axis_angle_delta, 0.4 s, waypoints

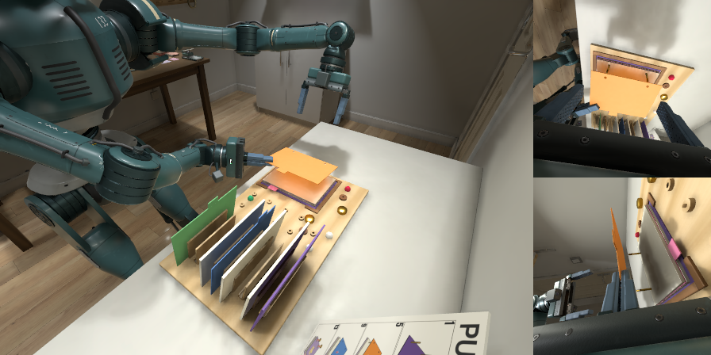R 443 173 98, 94 32 -11, -5 -17 -98, 1. L 545 317 192, -11 -36 -92, 96 -28 -1, 110. Base. Camera 664 -380 522, -30 72 -63, 93 37 -2

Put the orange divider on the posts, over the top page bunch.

right position: 0.0 0.2 -1.1; rotation: 0.91 -0.40 0.10 3.0; gripper: 0.0
left position: 0.0 0.0 0.0
base: 0.0 0.0 0.0
